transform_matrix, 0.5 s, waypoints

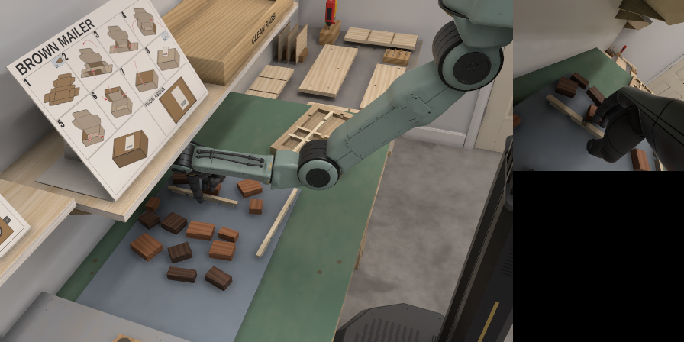R 701 24 53, 0 0 -100, 2 -100 0, 34, tips 19 29 149, 31 83 150, 8 83 150, -13 48 79. Base. Camera 122 996 1050, 30 -71 -64, -93 -36 -3
matrix: 1.000 0.016 -0.002 0.701 0.016 -1.000 0.002 0.024 -0.002 -0.002 -1.000 0.053; gripper: 0.034; thumb: 0.019 0.029 0.149; index: 0.031 0.083 0.150; middle: 0.008 0.083 0.150; ring: -0.013 0.048 0.079
base: 0.000 0.000 0.000

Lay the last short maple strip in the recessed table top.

matrix: 1.000 0.016 0.000 0.702 0.016 -1.000 0.002 0.005 0.000 -0.002 -1.000 0.044; gripper: 0.035; thumb: 0.020 0.029 0.149; index: 0.031 0.082 0.150; middle: 0.008 0.084 0.150
